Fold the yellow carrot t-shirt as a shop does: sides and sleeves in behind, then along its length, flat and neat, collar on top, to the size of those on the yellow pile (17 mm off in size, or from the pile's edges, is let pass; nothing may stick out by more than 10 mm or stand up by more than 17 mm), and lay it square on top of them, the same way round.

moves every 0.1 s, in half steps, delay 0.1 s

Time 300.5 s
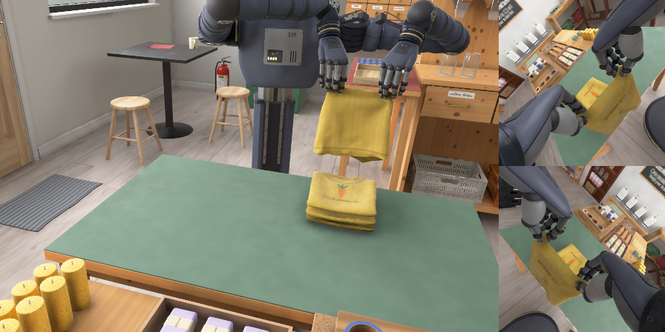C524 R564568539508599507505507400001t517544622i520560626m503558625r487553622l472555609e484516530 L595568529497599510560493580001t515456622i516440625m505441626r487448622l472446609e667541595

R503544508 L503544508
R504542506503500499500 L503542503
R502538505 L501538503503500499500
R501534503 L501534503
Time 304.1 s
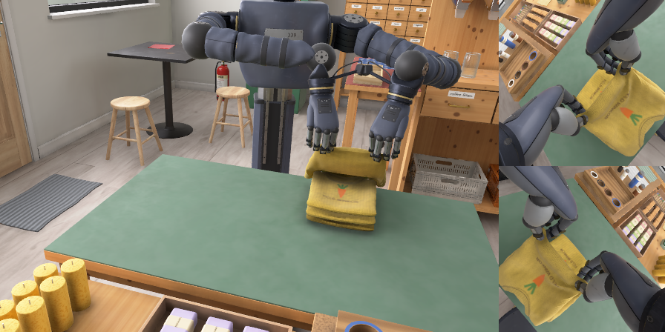C524 R552597501507593535503535407001t517544622i520560625m503558625r487553622l472555609e469538526 L583597491513593533556465576001t515456622i516440625m505441626r487448622l472446609e642558551

R491520476504502500500 L494520475503498497500
R493522477504502500500 L494520475502500496500
R493522477504500500500 L493522477502500496500
R493522477504500502500 L493522477503498497500
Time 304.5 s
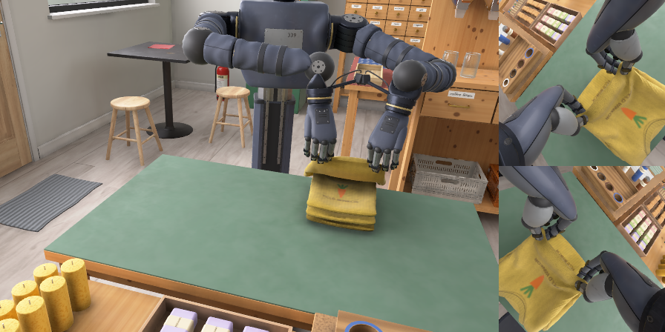C524 R550603495508592539502539408001t517544622i520560625m503558625r487553622l472555609e469541526 L582603485515592536554462575001t515456622i516440625m505441626r487448622l472446609e637560547

R492522479504502502500 L492522479503500497500
R494522480504502500500 L492522479503500497500
R494522480504500500500 L494522480503498497500
R493520481504500500500 L495520482502498496500
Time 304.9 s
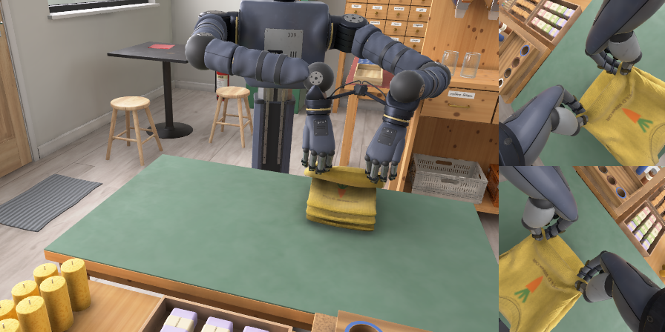C524 R549607490508590542501542409001t517544622i520560625m503558625r487553622l472555609e471545526 L580608481517590539553458574001t516456622i516440625m505441626r487448622l472446609e632561543

R492520483 L494518484502500496500
R494518484503500499500 L494518484503500497500
R494518484504500500500 L494518484503500497500
R496518485 L496518485
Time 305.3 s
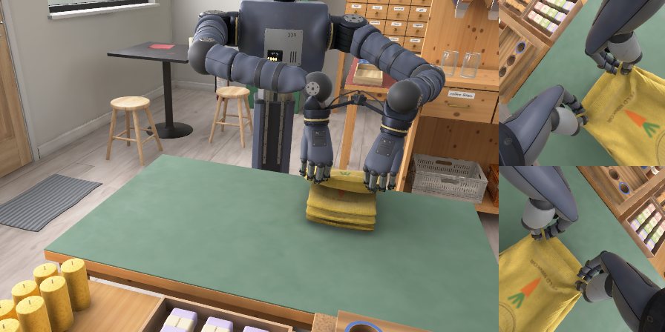C524 R548612486508589545501545411001t517544622i520560625m503558625r487553622l472555609e472548526 L579612477519589542552455573001t516456622i516440625m505441626r487448622l472446609e626562540

R495518487502500501500 L496518485501500498500
R495518487504500502500 L497518488503500497500
R495516487 L494516489503500497500
R495516487504500500500 L497516488503500497500
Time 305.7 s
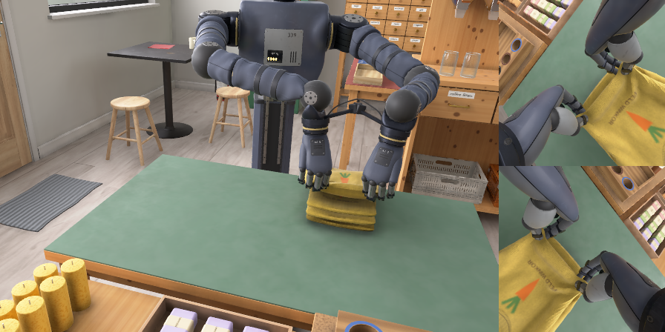C524 R547616483508588547501547412001t517544622i520560625m503558625r487553622l472555609e475550526 L578616474520588543551453572001t516456622i516440625m505441626r487448622l472446609e622563537

R496516489 L496516489
R497516492503502499500 L498514490502500496500
R498510495 L498510495
hold
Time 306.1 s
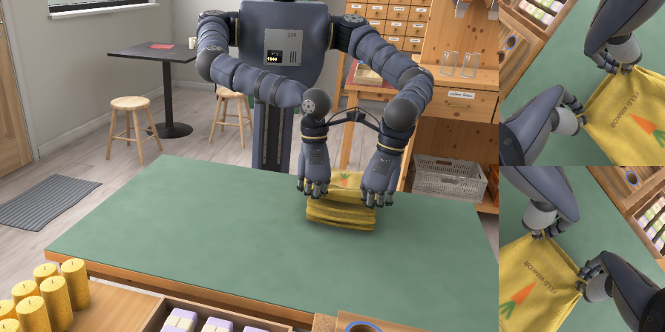C524 R546619481508586550501550413001t517544622i520560625m503558625r487553622l472555609e477553527 L577619471522586545550450571001t516456622i516440625m505441626r487448622l472446609e617564535

hold
hold
hold
hold
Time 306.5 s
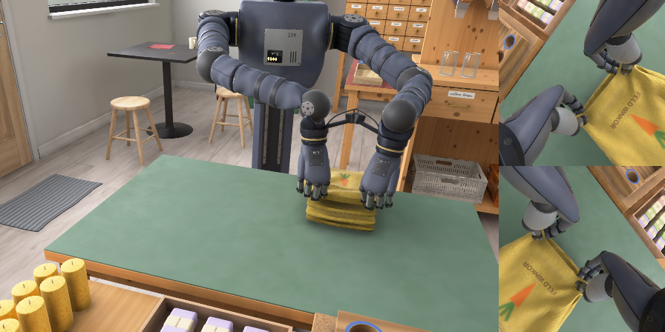C524 R546620481509586550501550413001t517544622i520560625m503558625r487553622l472555609e478553527 L577620471522586545550450571001t516456622i516440625m505441626r487448622l472446609e617564535

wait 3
R499502497 L499502497
R498504495 L499504493
R496508494 L496508489
R495510491 L494510489
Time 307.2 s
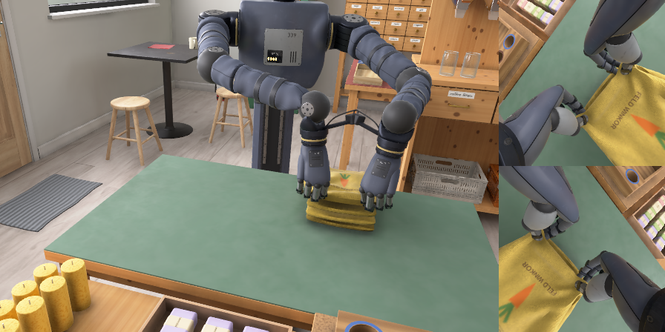C524 R546620480509586550501550413001t517544622i520560625m503558625r487553622l472555609e478553527 L577620470522586545550450571001t516456622i516440625m505441626r487448622l472446609e616564535

R494510489e512498499 L496510489
R496510489 L496508489
R495508491 L496508489
R496508494 L497508492500500500500
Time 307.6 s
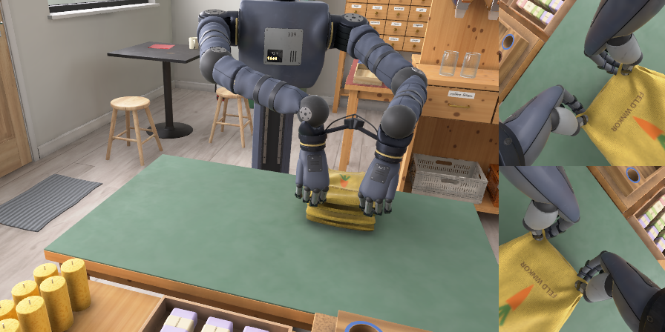C524 R545622478509586550501550413001t517544622i520560626m503559625r487553622l472555609e480554527 L576622468522586545550450571001t516456622i516440625m505441626r487448622l472446609e612564534

hold
Rm502489495
L501502498m500513494
Rm501489495
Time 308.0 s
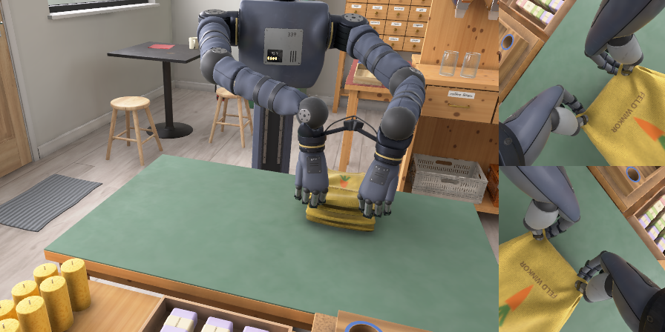C524 R545623477509586550501550413001t517544622i520560626m504559625r487553622l472555609e480554527 L576623467522586545550450571001t516456622i516440625m505441626r487448622l472446609e611564533

Rt502527486
Rt501520491i500484494m500491496 Lt503476488i504520492m500511495l500499500
Rt500515494i500486495m500493497r500499500 L501502498499500502500t501491496i504513496m500506497r500496500l500496500
R501502498499498502500t499512495i500488496m500494497r500501500l500501500 Lt499506501i502502499m500501499r500492500l500493500
R501502498497498501500t498503499i499493498m500496498r500503500l500504500 Lt498508502i500501499r500494500
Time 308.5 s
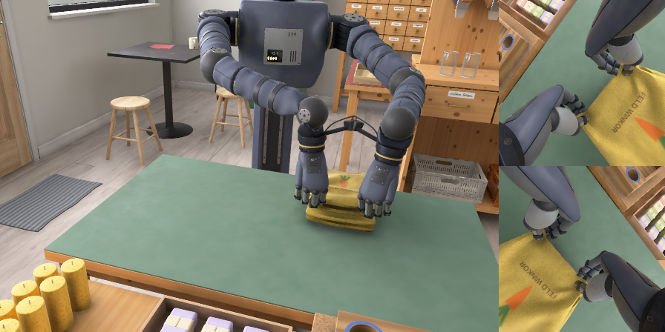C524 R545623477509586550501550413001t518543622i521560626m504559626r487553622l472555609e480554527 L576623467522587545550450571001t517457622i521441626m503441626r487447622l472445609e611564533

Rt497491501i499501499m500502499r500508500l500506500 Lt497513502i501496500m501496499r500493500l500493500
R498500499t497492502i500499500m501500500r500506500l500506500 L498500499497500501500t498509501i501498500m501497499r500498500l500497500
R498500499t498486502i500506500m501506500r500509500l500507500 Lt498512500i500494500m500494500r500494500l500494500
R498498499497500501500t498491501i500503500m500502500r500503500l500504500 L501498498t499507500i500498500m500498500r500498500l500498500
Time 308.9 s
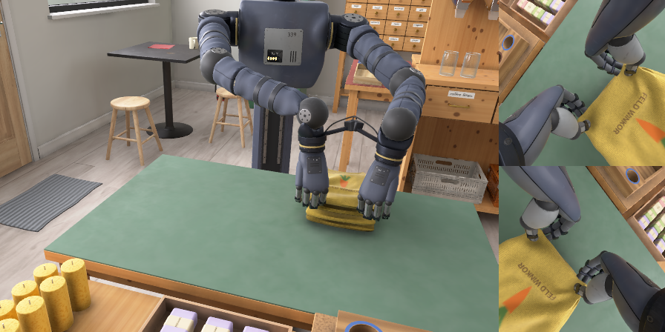C524 R545623477508587549501549413008t516537623i521560625m504560625r487559622l472560609e480554527 L575623467521587545551451571015t515469624i521439625m504439625r487439622l472437609e611564533

Rt499487500i500507500m500507500r500507500l500508500 L499498497499500502500t499510500i500494500m500495500r500494500l501494500
R499498497t499495500i500501500m500501500r500501500l500502500 Lt500502500i500497500m500497500l501497500
R499498497498500499500t500495500i500506500m500506500r500507500l500507500 L499500497t501501500i500494500m500494500r500494500l500494500
R501498498t501502500i500502500m500502500r500502500l500503500 L499498497497500501500t501499500i500497500
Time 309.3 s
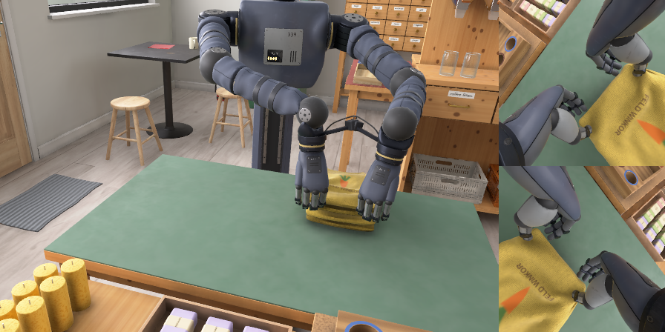C524 R544623476508587548501548412027t514524625i521566625m504566626r487566622l472568609e480554527 L575623466520588544551452572029t514478624i521433625m504434625r487433622l473431609e611564533

R498496495496500500500t501499500i500505500m500505500r500505500l500505500 L498496495497500503500t501500500i500497500m500496500r500497500l500496500
R497494492494502499500t500501500i500501500m500502500r500501500l500502500 L499494493494500504500t500501500i500498500r500498500
R496492489491502500500t500498500i500503500m500503500r500503500l500503500 L496490489493500506500l500498500
R494488484491500500500t500499500i500501500m500501500r500501500l500501500 L496488485493500506500i500498500m500499500r500498500
